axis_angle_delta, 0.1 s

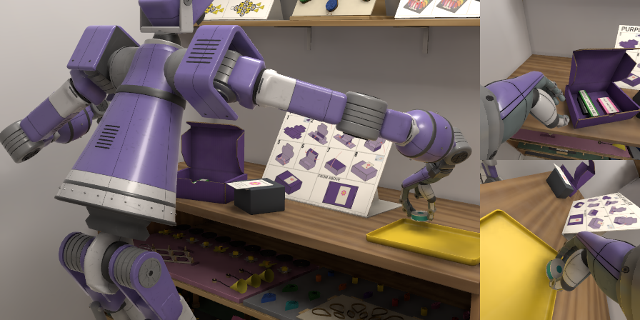R 477 -495 50, 24 -5 -97, 22 97 0, 41, tips 15 16 124, 24 72 125, 6 72 125, -10 40 59. L 356 341 133, 15 -56 -82, -96 -27 0, 31, tips 15 -24 125, 24 -70 126, 6 -70 125, -10 -40 66. Base. Camera -1154 -1120 524, 79 58 -19, 59 -81 0

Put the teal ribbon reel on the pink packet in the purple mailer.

right position: -0.1 0.9 4.1; rotation: 0.13 0.07 0.99 0.5; gripper: 2.6; thumb: 0.1 1.9 -0.3; index: -0.1 -1.0 -0.2; middle: 0.0 -0.9 -0.3; ring: 0.0 0.0 -0.2
left position: 0.0 0.0 0.0; thumb: 0.0 0.0 0.0; index: 0.0 -0.1 0.0; ring: 0.0 0.0 0.0
base: 0.0 0.0 0.0
